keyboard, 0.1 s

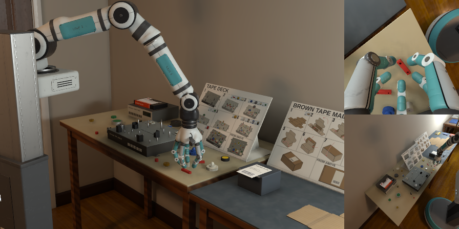R 67 637 1611, -1 100 0, -65 -1 76, 46, tips 0 -31 147, 29 -9 146, 18 25 146, -18 25 146, -30 -10 146. Base. Camera 1484, 0 26 96, 100 0 0

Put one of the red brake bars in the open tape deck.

> f10
